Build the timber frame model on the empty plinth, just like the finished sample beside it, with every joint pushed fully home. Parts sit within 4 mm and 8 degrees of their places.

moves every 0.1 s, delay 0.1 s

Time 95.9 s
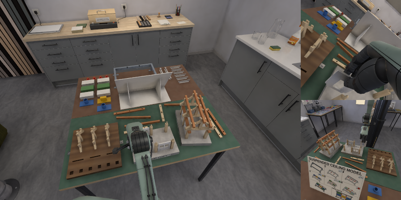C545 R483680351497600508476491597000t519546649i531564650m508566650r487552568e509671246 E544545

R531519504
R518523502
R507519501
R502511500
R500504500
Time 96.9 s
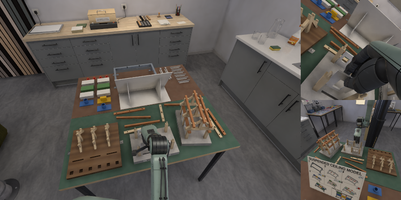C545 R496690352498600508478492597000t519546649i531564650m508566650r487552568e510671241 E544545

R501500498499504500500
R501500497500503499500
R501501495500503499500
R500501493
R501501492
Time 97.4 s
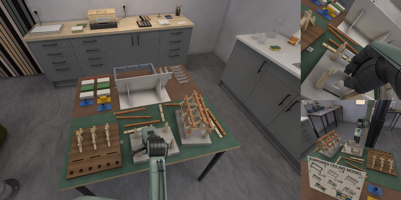C545 R496690350499600508484492598000t519546649i531564650m508566650r487552568e510671239 E544545

R501501493
R501501494
R501503497
R501504500
R501504501t503517494m500493496
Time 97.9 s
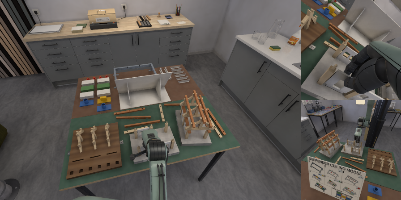C545 R497691348499600508484492598000t519546649i531564650m508566650r487552568e510671236 E544545

R500504501
R500506501
R500507500
R500506500
R500505500
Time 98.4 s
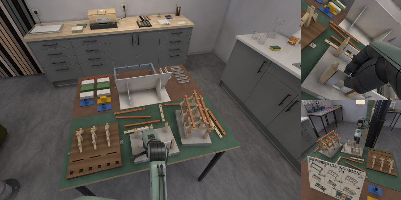C545 R497694348499600507484493598000t520546649i531564650m509566649r487552568e510671235 E544545

hold
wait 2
Rt502513496i498493498m499495498
Rt501504499i499498499m500498499
Rt500499500i500500499m501500500
Ri500501500m500501500
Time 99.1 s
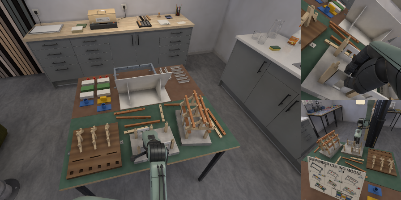C545 R497695348499600508484492598002t519545649i531565650m509567650r487552568e510671235 E544545

hold
Rt500500499i500501500m500501500
Rt500497500i500503500m500503500
Rt500493500i500510500m500507500r500499503
Ri500507500r500499506
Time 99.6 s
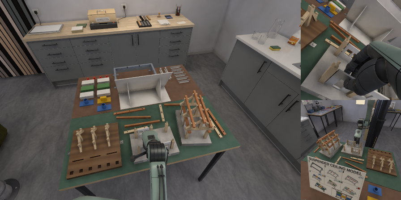C545 R497695348499600507484493598010t519541649i531570651m509571650r487551569e510671234 E544545

Rt500497500m500503500r500499506
Rr500499506
Ri499500500m500499500r500498505
Rr500498504
Rr500499503
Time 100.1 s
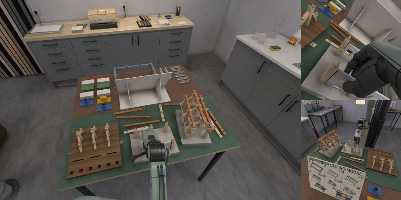C545 R497695348499600508484492598017t519538649i530574650m509574650r487548579e510671234 E544545

hold
hold
R500490500t500498500i500502500m500503500
R498479501t500494500i500506500m500506500
R490469504
R481465507
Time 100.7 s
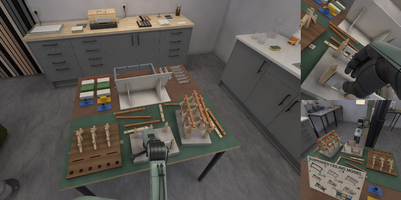C545 R496689348499600508484492598025t519534649i530578650m509578650r487548580e510671239 E544545

R469471512499499500500
R460483516
R455493517499498500500
R454500517
R454503517499499501500
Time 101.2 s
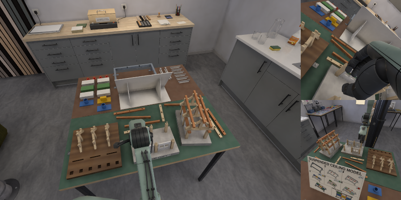C546 R476678356500600506482494598028t519532649i530580650m509580650r487548580e505669255 E544545

R456503517499499501500
R462502515
R468502512500499501500
R478501508
R487501505
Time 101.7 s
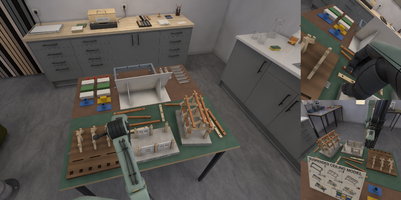C546 R455680363499600505480495598028t519532649i530580650m509580650r487548580e498667265 E544545

R494501502
hold
hold
hold
B502500499
B509500499
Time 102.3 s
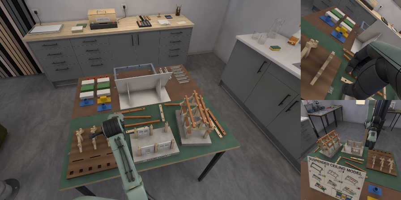C545 R452680364499600505480495598028t519532649i530580650m509580650r487548580e497666266 E544545

R500500500 B519500500
B529500501
B537500502
B544500502
B550500501
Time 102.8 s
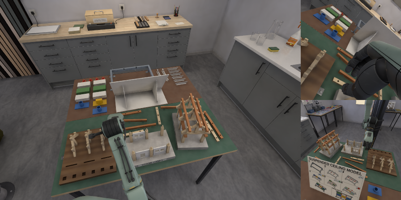C545 R452680364499600505480495598028t519532649i530580650m509580650r487548580e499666268 E544545

B555500501
B558500501
B559500501
B558500501
B555500501
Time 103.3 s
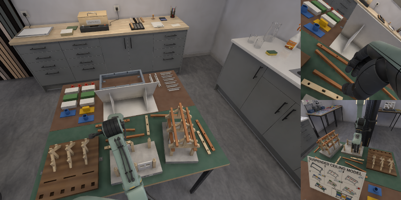C546 R452680364499600505480495598028t519532649i530580650m509580650r487548580e499666268 E544545

B552500501
B546500500
B539500500
B531500500
B522500500
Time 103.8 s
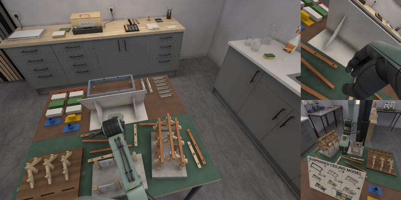C546 R452680364499600505480495598028t519532649i530580650m509580650r487548580e497666266 E544545

B512500500
hold
hold
hold
hold
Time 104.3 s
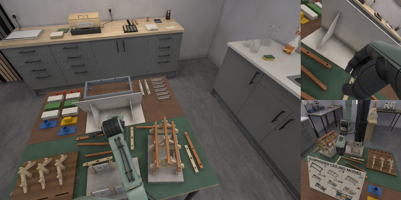C545 R452680364499600505480495598028t519532649i530580650m509580650r487548580e497666266 E544545

hold
E507501
E529505
E560510
E585514
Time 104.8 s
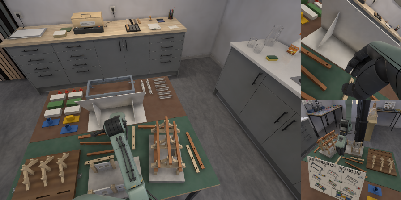C546 R461680367499600505487495599028t519532649i530580650m509580650r487548580e499666266 E548546

E592514
E577512
R499500500
hold
hold
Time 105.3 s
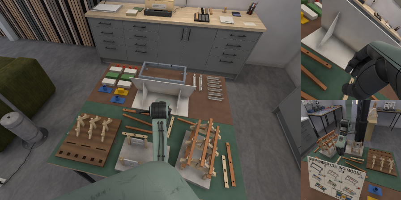C550 R517679373501600505526495596028t519532649i530580650m509580650r487548580e513665265 E571550

hold
hold
hold
hold
R493505507
R486511516
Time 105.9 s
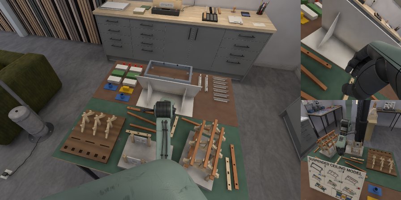C550 R518680374501600505527495596028t519532649i530580650m509580650r487548580e513665266 E572550

R478518525499499500500
R471523532
R468524535500499500500
R467525535500499500500
R467525534500499500500
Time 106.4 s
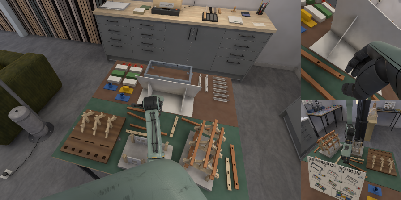C550 R501693393501600502526497597028t519532649i530580650m509580650r487548580e508660277 E572550

R469524534501498501500
R472521531
R476518525501499500500
R483512518
R490507511501500501500
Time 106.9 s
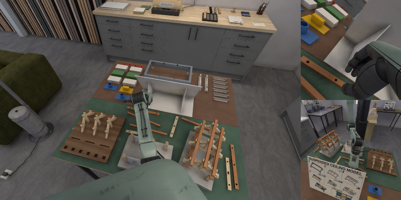C550 R488703406501600502524498597029t519532649i530580650m509580650r487548580e502652290 E572550

R495503505
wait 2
R500500500500500500500
R500500500
R500501500
R501507500
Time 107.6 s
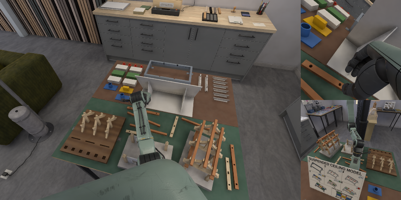C550 R487704408500600502524498597029t519532649i530580650m509580650r487548580e502651292 E572550

R501514500
R501519500
R501521500
R501518500
R501514500
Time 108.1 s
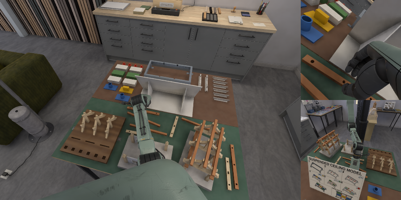C550 R487713408501600502524498597028t519532649i530580650m509580650r487548580e502651292 E572550

R500510499m499501500
R500507500
R500504500
Rm500501500
hold
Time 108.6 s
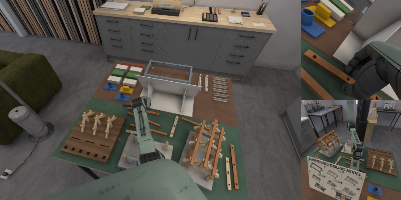C550 R487716408500600502524498597029t519532649i530580650m508580650r487548580e502651292 E572550

hold
Rt501505499i500495499m500497500
Rt501506500i500493500m500495500
Ri500494500
Rt500505500i500495500m500495500
Rt500506499i500494499m500495500
Rt500507499i500494499m500495500
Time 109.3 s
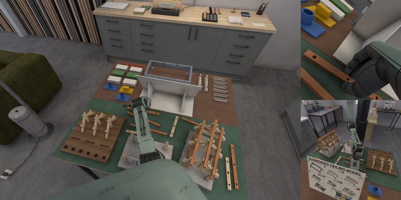C550 R487716408500600502524498597016t519536649i531570650m508572650r487548580e502651292 E572550

Rt500502500i500499500m500495500
Rm501500500
Rt501507498i499498499m500499499r500500499
Rt501511497i499495498m500497498r500500497
Rt501513496i499494498m499495498r500500496
Rt501512497r500500496
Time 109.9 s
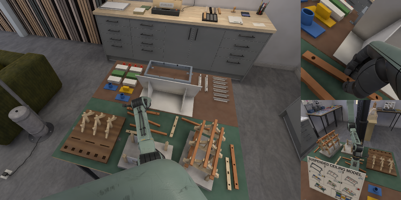C550 R487716408500600502524498597014t519537649i530570650m508571650r487548577e502651292 E572550

R500499500r500500497
R501493500r500500497
R501484495r500500497
R502478485r500501497
R504478474r500501497
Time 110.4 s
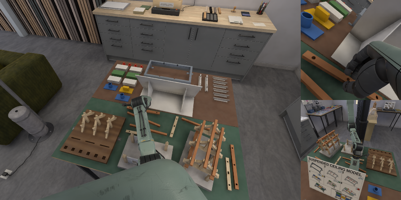C550 R488709403500600503524497597014t519538649i531570650m508571650r487549571e502654288 E572550

R506480465
R507484460r500501497
R507486457
R507487458
R506489463r500502499
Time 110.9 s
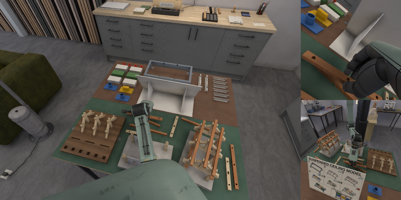C550 R492701383500600504524497597014t519538649i531570650m508571650r487550568e506663268 E572550

R504492471
R503495481
R502497489
hold
hold
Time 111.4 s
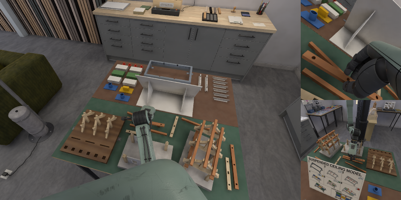C550 R493698373500600503524497597014t519538649i531570650m508571650r487552567e508666261 E572550

R500500500
hold
R500498500
R500493500e500494500
R500486500e500485500
R500479500e500480500
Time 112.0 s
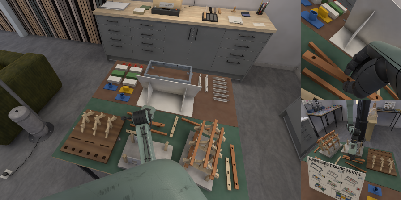C550 R493698373500600502524498597014t519538649i531570650m508571650r487552567e508665261 E572550

R500474500e500479501
R500475500e500479501
R500479500e500479500
R500480499e500479500
R500479499e500479500
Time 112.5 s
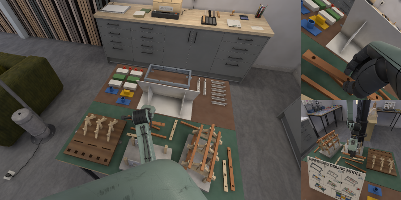C550 R493697374500600502524498597014t519538649i531570650m508571650r487552567e508665261 E572550

R500480500e500480500
R500486500e500481499
R500494500e500488498
hold
hold
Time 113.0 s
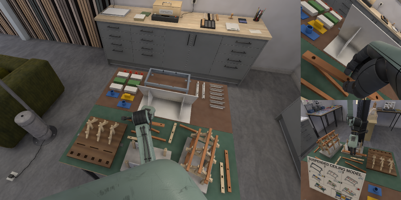C550 R493699373500600502524498597014t519538649i531570650m508571650r487552567e508666261 E572550

hold
hold
R502497490
R504495478
R506494464
